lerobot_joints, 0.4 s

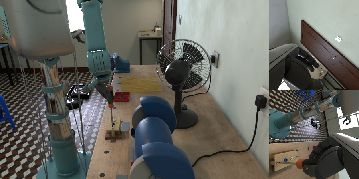R joints -40 93 -64 62 -145 -76 147, 52 -613 201, 43 -4 -90, 5 100 -2, 21, tips 20 29 124, 21 64 125, 4 66 125. L joints 32 57 -98 118 -55 -94 114, 380 298 254, 71 25 -65, -64 -13 -75, 31, tips 15 -24 124, 21 -70 126, 4 -70 125. Torso joints 597. Base. Camera -321 -1303 577, 54 74 -41, 80 -59 -2
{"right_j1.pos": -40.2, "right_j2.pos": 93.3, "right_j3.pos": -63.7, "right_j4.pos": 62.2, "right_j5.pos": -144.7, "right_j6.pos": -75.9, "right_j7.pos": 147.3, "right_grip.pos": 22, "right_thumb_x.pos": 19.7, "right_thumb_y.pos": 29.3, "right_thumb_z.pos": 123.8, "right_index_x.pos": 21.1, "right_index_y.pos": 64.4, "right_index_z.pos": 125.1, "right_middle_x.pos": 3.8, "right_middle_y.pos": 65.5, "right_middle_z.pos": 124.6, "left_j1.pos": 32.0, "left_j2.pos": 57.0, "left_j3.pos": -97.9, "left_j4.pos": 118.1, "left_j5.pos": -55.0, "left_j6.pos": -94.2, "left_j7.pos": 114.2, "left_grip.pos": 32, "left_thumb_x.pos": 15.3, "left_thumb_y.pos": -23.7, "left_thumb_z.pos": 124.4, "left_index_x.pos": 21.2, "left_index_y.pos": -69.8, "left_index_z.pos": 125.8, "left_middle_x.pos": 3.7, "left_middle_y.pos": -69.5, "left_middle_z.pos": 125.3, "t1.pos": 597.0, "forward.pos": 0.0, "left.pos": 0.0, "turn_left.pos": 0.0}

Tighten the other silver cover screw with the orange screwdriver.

{"right_j1.pos": -39.2, "right_j2.pos": 91.2, "right_j3.pos": -62.2, "right_j4.pos": 60.3, "right_j5.pos": -147.1, "right_j6.pos": -74.7, "right_j7.pos": 148.9, "right_grip.pos": 6, "right_thumb_x.pos": 18.7, "right_thumb_y.pos": 46.3, "right_thumb_z.pos": 117.8, "right_index_x.pos": 20.7, "right_index_y.pos": 52.7, "right_index_z.pos": 122.0, "right_middle_x.pos": 4.2, "right_middle_y.pos": 60.2, "right_middle_z.pos": 122.7, "left_j1.pos": 32.0, "left_j2.pos": 57.0, "left_j3.pos": -97.9, "left_j4.pos": 118.1, "left_j5.pos": -54.9, "left_j6.pos": -94.1, "left_j7.pos": 114.2, "left_grip.pos": 32, "left_thumb_x.pos": 15.3, "left_thumb_y.pos": -23.8, "left_thumb_z.pos": 124.4, "left_index_x.pos": 21.0, "left_index_y.pos": -70.3, "left_index_z.pos": 125.8, "left_middle_x.pos": 3.8, "left_middle_y.pos": -69.6, "left_middle_z.pos": 125.2, "t1.pos": 597.0, "forward.pos": 0.0, "left.pos": 0.1, "turn_left.pos": 0.0}
